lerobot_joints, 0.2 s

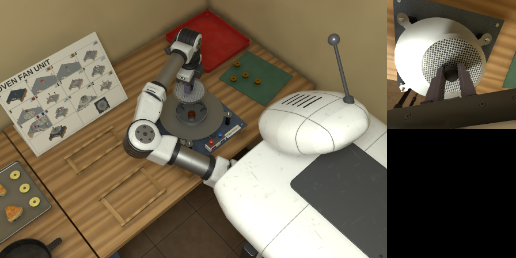R joints -43 111 79 107 67 94 -93, 680 -116 214, 1 0 -100, 44 -90 0, 23. Torso joints 642. Base. Camera -26 486 1311, 42 -37 -83, -66 -75 0
{"j1.pos": -42.5, "j2.pos": 110.7, "j3.pos": 78.6, "j4.pos": 106.6, "j5.pos": 67.2, "j6.pos": 94.4, "j7.pos": -93.1, "grip.pos": 21, "t1.pos": 641.9, "forward.pos": 0.0, "left.pos": 0.0, "turn_left.pos": 0.0}

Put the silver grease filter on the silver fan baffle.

{"j1.pos": -48.2, "j2.pos": 109.6, "j3.pos": 77.7, "j4.pos": 114.6, "j5.pos": 67.0, "j6.pos": 92.6, "j7.pos": -95.2, "grip.pos": 0, "t1.pos": 641.9, "forward.pos": 0.1, "left.pos": -0.1, "turn_left.pos": 0.0}
